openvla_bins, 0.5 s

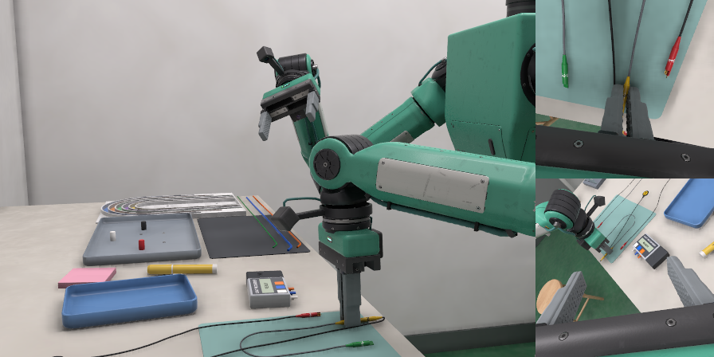R 35 -102 1001, -11 62 -77, -86 32 39, 89. L 112 185 727, 5 99 9, -21 -7 97, 5. Camera 306, -1 -99 -15

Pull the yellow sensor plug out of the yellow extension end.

147 181 49 135 168 76 160 121 107 122 166 136 134 0
